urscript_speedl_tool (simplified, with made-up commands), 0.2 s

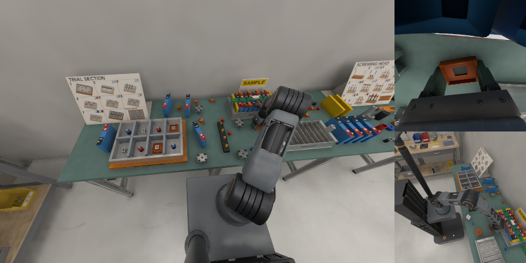R 404 704 533, 0 100 1, 94 0 35, 61. Base. Head -5 56. Camera 718, 0 83 56, 100 0 0

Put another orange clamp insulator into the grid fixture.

speedl(in_tool([0.001, 0.000, -0.087, 0.00, 0.00, 0.00]), a=5)
rq_move(116)
set_base([0.000, 0.000, 0.00])
set_head([0.00, 0.00])
